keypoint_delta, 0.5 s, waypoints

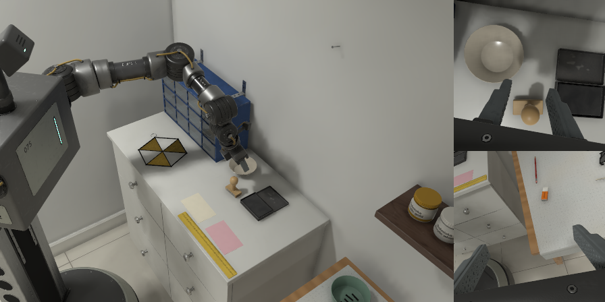R -207 990 363, 58 66 48, 55 12 -83, 110. L 80 1074 1172, 34 92 19, 49 0 -87, 46. Camera 1191, 2 65 76, 100 -2 0

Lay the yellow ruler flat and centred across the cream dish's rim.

R500500500 L480487409455507441529507457
